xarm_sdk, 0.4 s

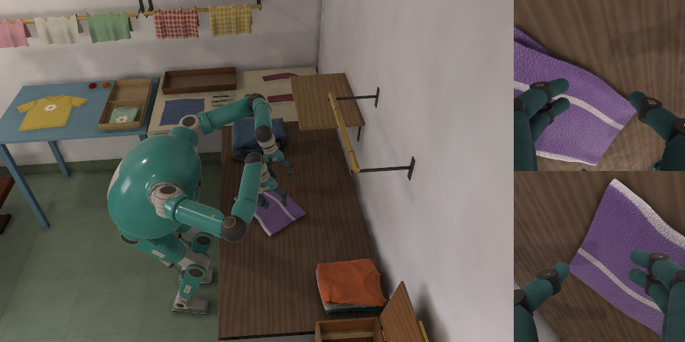R 505 -124 885, 32 -6 -95, -91 26 -32, 64, tips 0 -41 145, 12 40 146, -12 40 147. L 526 44 889, 31 -6 -95, 91 -26 32, 65, tips 0 41 146, 12 -40 147, -12 -40 147. Base. Camera 580 -1342 2170, -9 74 -67, 100 7 -5
right.set_servo_cartesian([505.0, -124.2, 885.4, -161.1, 1.9, -105.2])
right.set_gripper_position(432)
right.move_thumb(0.0, -41.1, 145.3)
right.move_index(11.5, 40.1, 146.4)
right.move_middle(-11.5, 40.0, 146.5)
left.set_servo_cartesian([526.0, 43.5, 889.1, 161.6, -1.3, 74.5])
left.set_gripper_position(435)
left.move_thumb(0.0, 41.4, 145.5)
left.move_index(11.5, -40.0, 146.6)
left.move_middle(-11.5, -40.3, 146.6)
base.move(0.0, 0.0, 0.0)

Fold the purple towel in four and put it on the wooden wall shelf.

right.set_servo_cartesian([477.7, -111.8, 876.1, -168.5, 1.2, -115.0])
right.set_gripper_position(433)
right.move_thumb(0.0, -40.6, 145.3)
right.move_index(11.5, 40.5, 146.5)
right.move_middle(-11.5, 40.4, 146.5)
left.set_servo_cartesian([527.9, 35.0, 879.5, 168.5, -0.7, 64.6])
left.set_gripper_position(439)
left.move_thumb(0.0, 41.7, 145.6)
left.move_index(11.5, -40.4, 146.6)
left.move_middle(-11.5, -40.4, 146.6)
